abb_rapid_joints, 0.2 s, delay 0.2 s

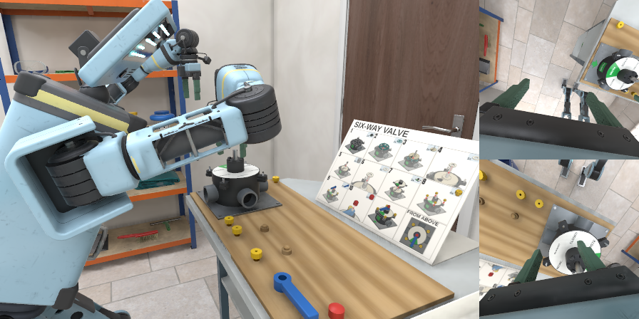R joints 134 20 -85 96 105 -98 -133, 471 -46 201, 1 1 -100, -52 86 0, 69. L joints 154 48 -93 85 -67 115 -138, 489 317 345, 0 0 -100, 0 -100 0, 110. Torso joints 387. Base. Camera 59 -871 442, 45 85 -28, 88 -48 -3
T_ROB_R: MoveAbsJ [133.7,19.9,-84.9,96.0,105.3,-97.9,-133.2], vmax, fine, tool0;
T_ROB_R: g_MoveTo 68.7;
T_ROB_L: MoveAbsJ [154.5,47.9,-93.0,85.0,-66.6,115.2,-138.1], vmax, fine, tool0;
T_ROB_L: g_MoveTo 110.0;
Set_torso [386.9];
Set_base [0.0,0.0,0.0];

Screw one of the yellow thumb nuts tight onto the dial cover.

T_ROB_R: MoveAbsJ [128.3,32.6,-88.0,114.5,100.6,-92.8,-128.7], vmax, fine, tool0;
Set_base [0.0,0.1,0.0];
